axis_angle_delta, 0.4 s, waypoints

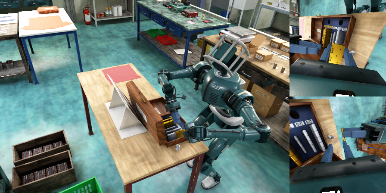R 467 153 178, -3 64 -77, -2 77 64, 32. L 446 225 148, -15 -70 -70, -2 71 -71, 40. Base. Camera 1053 963 1066, -33 -74 -58, -92 40 2

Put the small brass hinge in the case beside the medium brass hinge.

right position: 1.6 2.5 0.0; rotation: 1.00 -0.06 0.00 4.9
left position: 0.0 0.0 0.0; rotation: -0.48 -0.86 0.15 0.1; gripper: 0.0
base: 0.0 0.0 0.0
